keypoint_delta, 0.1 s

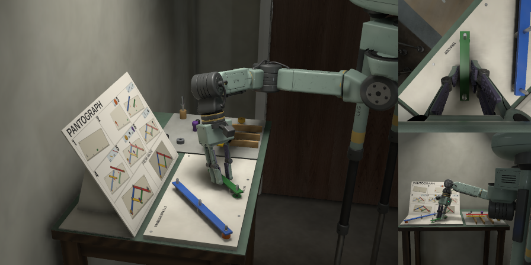R 61 672 1170, 16 95 -28, -87 0 -50, 26. Base. Camera 706, 0 42 91, 100 0 0

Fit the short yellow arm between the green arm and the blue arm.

R500500500504500502496500498
